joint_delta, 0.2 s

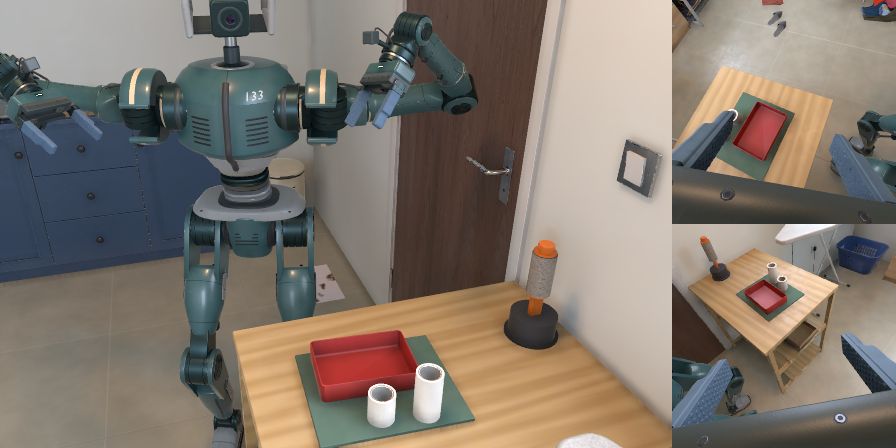R joints 73 102 -47 125 -36 64 -47, 335 -267 457, 35 75 -56, 93 -36 10, 110. L joints 76 99 -29 125 -53 84 -25, 312 307 493, 48 -45 -75, -84 -49 -24, 97. Torso joints 424. Base. Camera 1453 278 859, -89 -2 -46, -2 100 0

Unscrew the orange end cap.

R500500500500499500501500 L485543436446505528335498 B500500500
